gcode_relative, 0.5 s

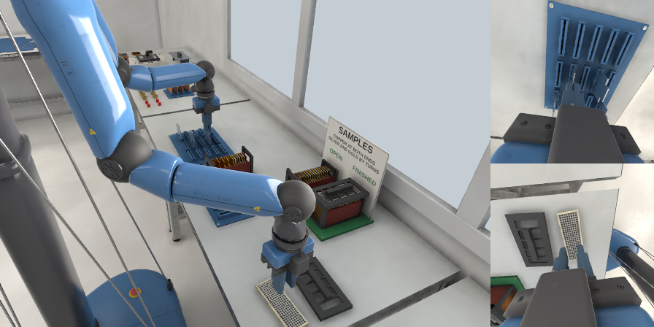R 396 -447 881, 0 0 -100, -99 -12 0, 20. L 484 313 882, 0 0 -100, -100 -1 0, 2. Base. Camera 122 -825 1478, 36 76 -54, 91 -41 2

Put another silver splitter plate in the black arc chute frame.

T2 G91 G1 X0.5 Y-6.5 Z60.8 A0.0 B0.0 C0.0 S0.0
